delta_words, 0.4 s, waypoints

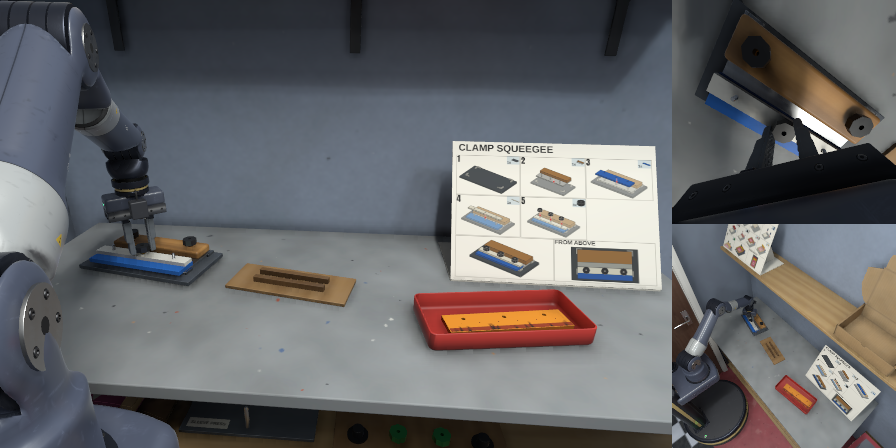R -412 403 842, 0 100 0, 81 0 58, 29. Base. Camera 458, 0 38 92, 100 -1 0

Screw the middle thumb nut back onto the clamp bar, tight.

R down 1 ccw 6 open 10 B500500500
